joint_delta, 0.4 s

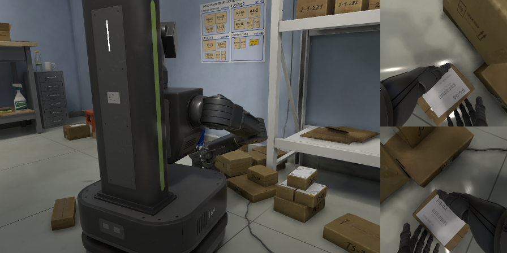R joints 69 12 -111 83 -129 55 27, 508 42 74, 50 62 -61, -17 -62 -77, 25, tips 58 74 73, 27 108 93, 5 115 98, -17 109 93, -38 90 82. L joints 73 27 -112 74 -85 42 -78, 519 59 75, -27 -75 -61, -45 -46 77, 24, tips 58 -74 73, 26 -106 93, 4 -114 99, -17 -107 94, -38 -91 82. Torso joints 51. Base. Camera -746 -585 673, 84 49 -22, 50 -87 -3

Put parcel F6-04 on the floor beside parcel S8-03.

R567533535595542562507495t500499500i500496503m499494503r501493504l500499500 L588542492603515540553485i499504503m501505502r501505503l500501500 B500500500
